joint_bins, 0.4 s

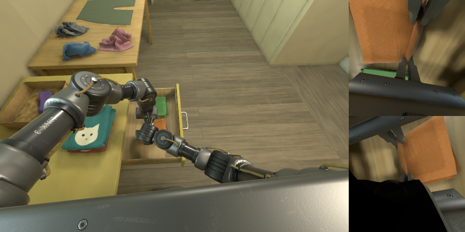R joints 23 -8 -58 73 -5 -72 69, 475 107 708, 37 15 -92, -5 -98 -18, 8. L joints 73 -4 -128 50 -54 1 -30, 574 104 707, 7 10 -99, 5 99 11, 8. Torso joints 773. Base. Head -6 57. Camera 119 -7 1455, 54 -5 -84, -10 -100 0

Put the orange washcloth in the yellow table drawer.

127 127 132 128 126 130 127 34 128 126 127 127 125 127 129 70 128 128 128 128 128 128
